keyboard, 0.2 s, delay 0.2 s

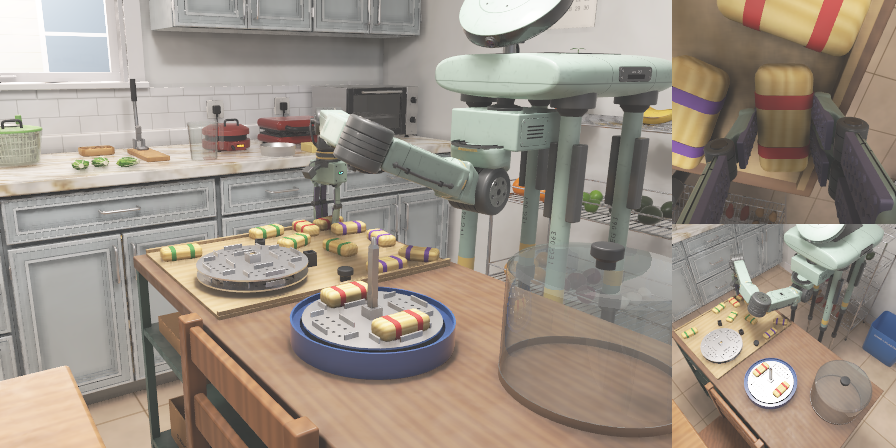R -19 380 1503, 0 100 0, -75 0 66, 39. Base. Camera 417, 0 26 97, 100 0 0

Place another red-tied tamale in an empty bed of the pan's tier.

> d2 r22 s10 e2 x5
